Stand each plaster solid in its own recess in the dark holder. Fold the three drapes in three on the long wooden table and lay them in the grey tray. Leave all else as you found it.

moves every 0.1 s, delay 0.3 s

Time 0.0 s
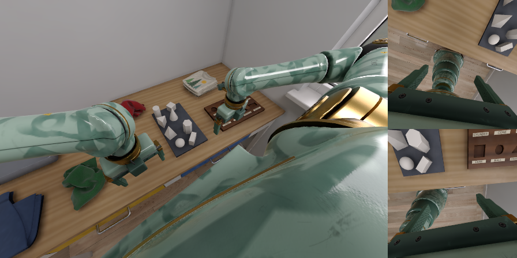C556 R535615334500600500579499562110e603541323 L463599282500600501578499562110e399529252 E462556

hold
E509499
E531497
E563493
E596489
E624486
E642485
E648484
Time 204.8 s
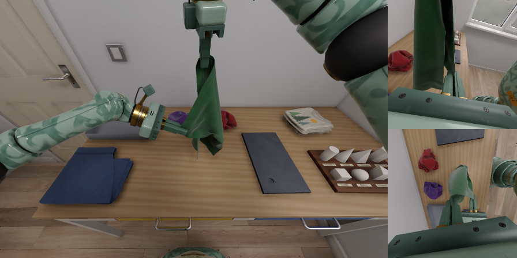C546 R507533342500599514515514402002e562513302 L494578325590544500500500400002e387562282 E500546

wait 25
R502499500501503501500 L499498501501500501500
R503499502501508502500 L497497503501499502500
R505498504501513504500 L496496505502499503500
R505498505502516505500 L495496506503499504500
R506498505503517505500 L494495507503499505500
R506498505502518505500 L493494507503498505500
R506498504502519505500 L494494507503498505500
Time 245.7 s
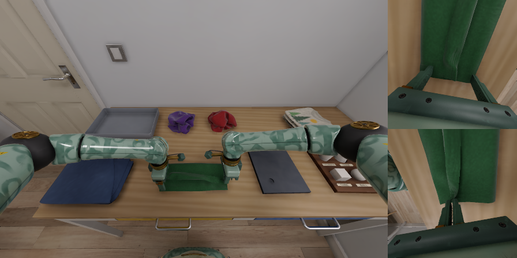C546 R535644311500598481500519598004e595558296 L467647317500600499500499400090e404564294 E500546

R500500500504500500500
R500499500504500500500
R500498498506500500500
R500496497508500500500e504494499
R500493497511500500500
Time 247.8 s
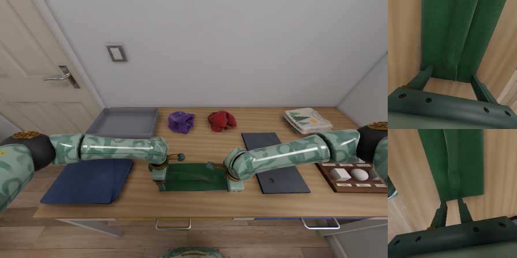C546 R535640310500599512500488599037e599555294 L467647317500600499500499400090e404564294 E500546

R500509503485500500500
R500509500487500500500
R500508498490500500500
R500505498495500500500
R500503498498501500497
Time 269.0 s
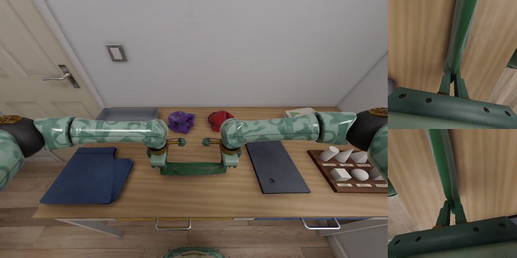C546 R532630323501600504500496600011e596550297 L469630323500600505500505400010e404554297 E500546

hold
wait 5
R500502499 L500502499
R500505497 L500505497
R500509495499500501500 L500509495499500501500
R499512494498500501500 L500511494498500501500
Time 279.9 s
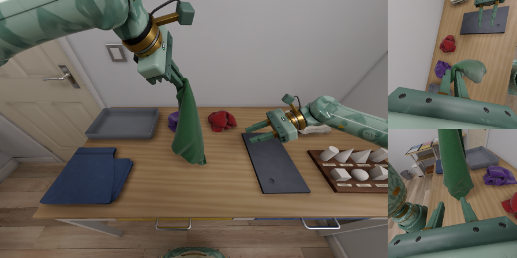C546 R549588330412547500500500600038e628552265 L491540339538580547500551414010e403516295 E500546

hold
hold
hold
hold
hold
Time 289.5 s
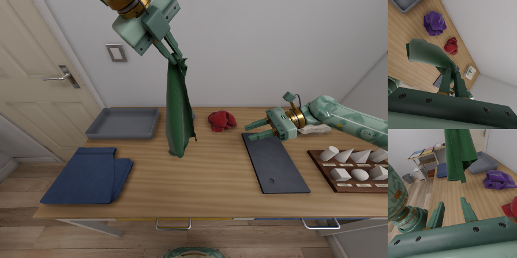C546 R548587330411545500500500600038e628553266 L490527339539579548569440542011e403495283 E500546

hold
hold
hold
hold
hold
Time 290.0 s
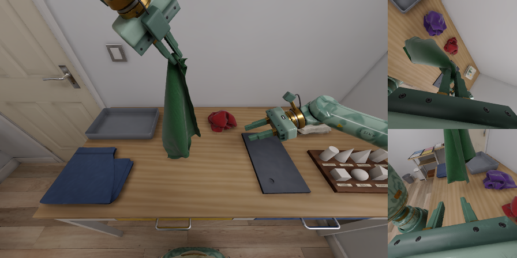C546 R548587330411545500500500600038e628553266 L490527339539579548569440542011e403495283 E500546

hold
hold
hold
hold
hold
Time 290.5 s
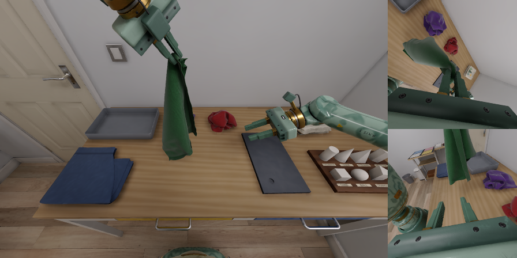C546 R548587330411545500500500600038e628553266 L490527339539579548569440542011e403495283 E500546

hold
hold
hold
hold
hold
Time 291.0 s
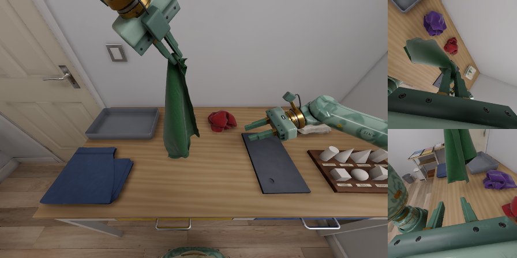C546 R548587330411545500500500600038e628553266 L490527339539579548569440542011e403495283 E500546

hold
hold
hold
hold
hold
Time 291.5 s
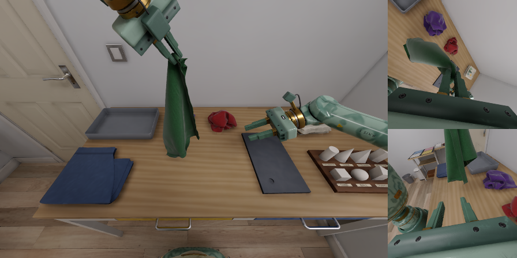C546 R548587330411545500500500600038e628553266 L490527339539579548569440542011e403495283 E500546

hold
hold
hold
hold
hold
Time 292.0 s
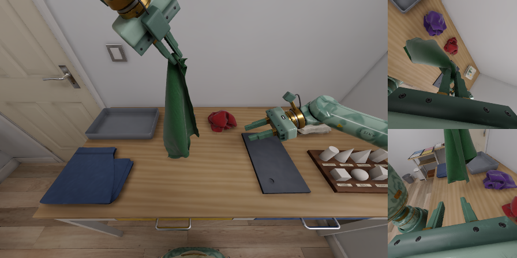C546 R548587330411545500500500600038e628553266 L490527339539579548569440542011e403495283 E500546

hold
hold
hold
hold
hold
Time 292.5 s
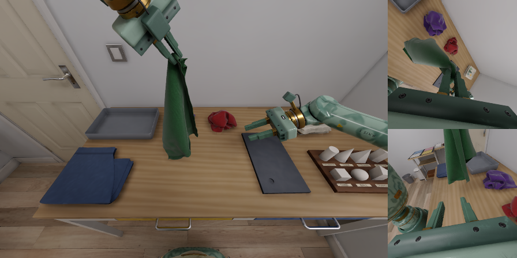C546 R548587330411545500500500600038e628553266 L490527339539579548569440542011e403495283 E500546

hold
hold
hold
hold
hold
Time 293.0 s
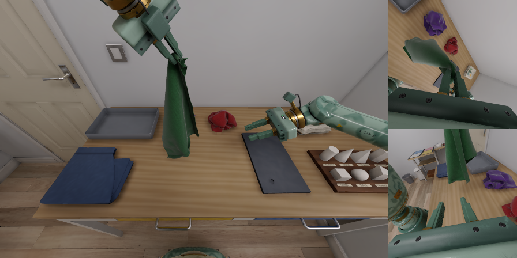C546 R548587330411545500500500600038e628553266 L490527339539579548569440542011e403495283 E500546

hold
hold
hold
hold
hold
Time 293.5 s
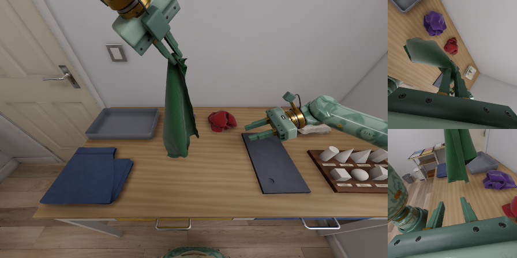C546 R548587330411545500500500600038e628553266 L490527339539579548569440542011e403495283 E500546

hold
R495499506500499501500
R489499514500498501500e488511516
R483498523500496501500e479518525
R478498528500495501500e471520531
R476497531500495502500e465519534
R476497531500495502500e462517533
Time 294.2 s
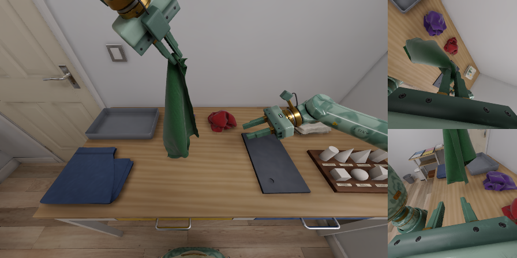C546 R545587334410544498498500600038e623557272 L490527339539579548569440542011e403495283 E500546

R479498528501496502500e463513530
R482497524501496501500e466508525
R486497518500497501500e472504519
R490498512e480502513
R495499506
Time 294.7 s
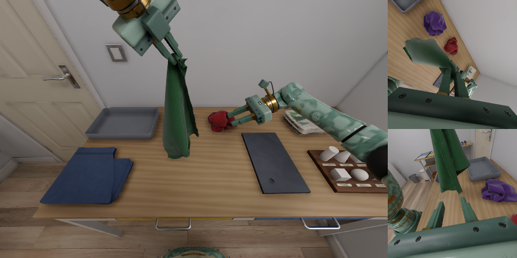C546 R534586350409541489488500599038e604564288 L490528340539579548569440542011e403495283 E500546

R498499502501500500500
hold
hold
hold
hold
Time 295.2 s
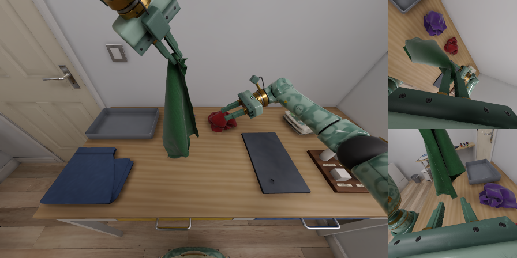C546 R530586354409540487486500599038e598565292 L490527340539579548569440542011e403495283 E500546

hold
R501500498497502501500e502505497
R502500496493505501500e504511493 L499499499
R502501494489508502500e506516489 L500498499
R502500494487511503500e507518486 L500497499
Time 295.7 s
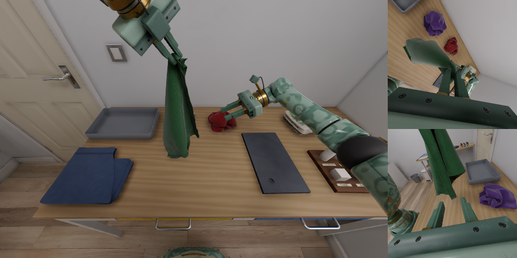C546 R530586354409540487487501599038e599566291 L490527339539579548569440542011e403495283 E500546

R503500493486512504500e510515484 L500496499
R503500493485511505500e511511485 L500496499
R502500493484510505500e508513486 L500495499
R501501494484510505500e507514485 L500495499
R501500494485510506500 L500494500
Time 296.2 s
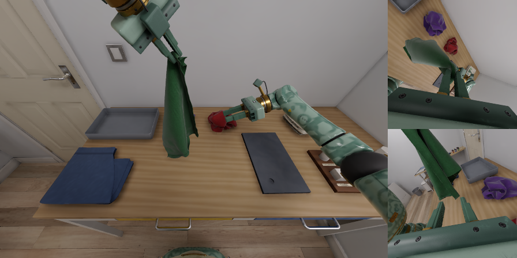C546 R532586351406533496504524597038e603573284 L490526340539579548569440542011e403495283 E500546

R501500494485510506500 L500494499
R501500493484509506500 L500493499
R501500494484509507500e505512485 L500493500
R501500494484509507500e503513485 L500492500
R500500494484508507500 L500492499
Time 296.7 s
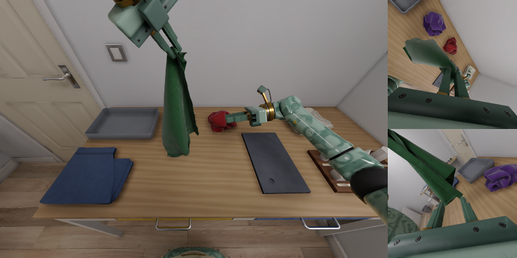C546 R532587348403523505517552584038e608578277 L490523339539579548569440542011e404494282 E500546

R499499494484507508500e502511487 L500491499
R500500495484507508500e501513486 L500491499
R499500495484507508500e502510486 L500491500
R499500495484507509500e501510486 L500491500
R499500495484506509500e499512486 L500491499
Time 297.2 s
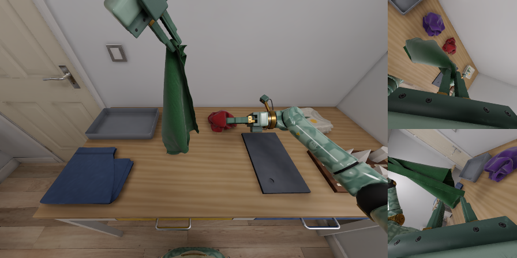C546 R532587345402513514519576562038e609584269 L490519339539579548569440542011e405492282 E500546

R499500495485506509500e499511487 L500490499
R498499495485506509500e496513486 L500490500
R498499495484505510500e495513486 L500490500
R497499495484504511500e495512488 L500490499
R498500496485504511500e494513487 L499489500
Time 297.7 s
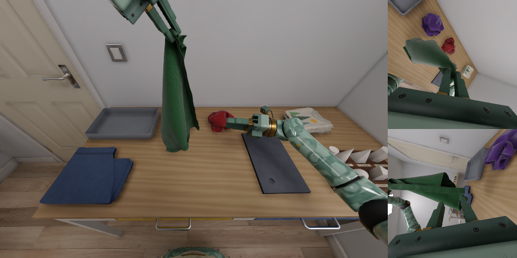C546 R532587343403502524511593536038e609590262 L490514339539579548569440542011e406491281 E500546

R498499496485504511500e494512487 L500489500
R497499496484504511500e492512487 L500489499
R496499496485503511500e491513487 L500489499
R496500496485503511500e492511488 L500490499
R496499496485502512500e493510489 L500490500
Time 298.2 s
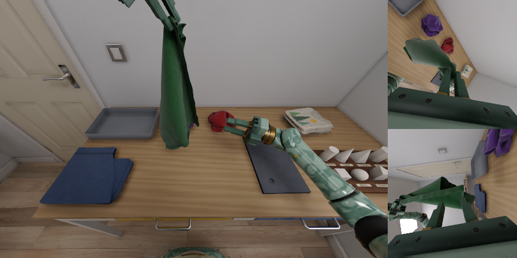C546 R531587341406491532493600507038e606596255 L490509340539579548569440542011e408489280 E500546

R497498497485502512500e489512488 L500490500
R496499497486502512500 L500490499
R495499497486502513500e487512488 L499490500
R495499496486501513500e485512488 L500490500
R495499496486500513497e486511489 L500491500
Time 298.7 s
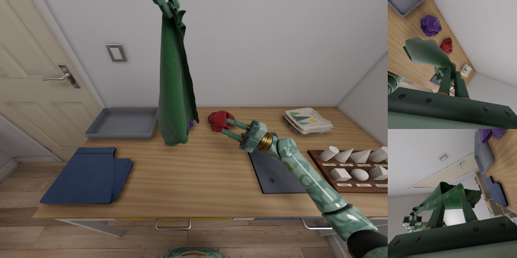C546 R529587339410481540472594481038e601602249 L490504339539579548569440542011e409487279 E500546

R495499497486500513497e484511489 L500491499
R495499498486500514500e483511489 L500491499
R494499497487500514500 L500491499
R494498497487499514500e484509490 L500492500
R494499497487499514500e480510490 L500492500
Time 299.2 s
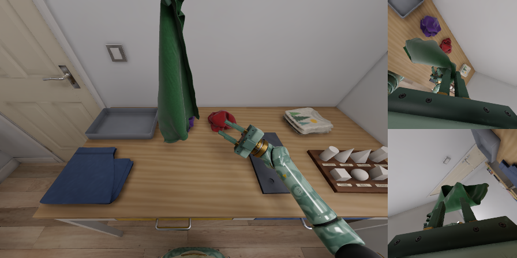C546 R526587338416471546450576459035e593608243 L490500339539579548569440542011e411485279 E500546

R494498498488499515500e480509491 L500492500
R493498498488498515500e478509491 L500493499
R493499498488498515500e478508491 L500494499
R493499498489497515500e478507491 L500494500
R493498498489497515500e476506491 L500494500
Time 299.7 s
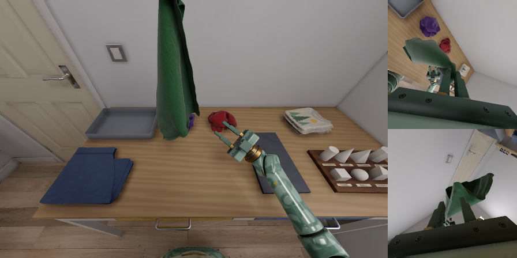C546 R523586337424461553435549443035e583613238 L490496340539579548569440542011e413484278 E500546

R492499498489497515500e474506491 L500495499
R492498498490497515500e472505491 L500496499
R493498498491497514500e476504493 L500496499
R494499499492497512500
R495499499495497509500 L500498499
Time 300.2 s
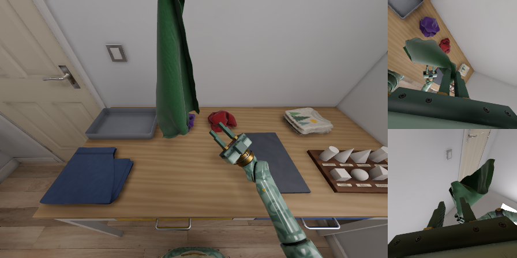C546 R519586336433452557429518432035e570616234 L490493340539579548569440542011e414483278 E500546

R496499499497498507500e489501498 L500498500
R498500500498499504500e491500498
R499500500
hold
hold
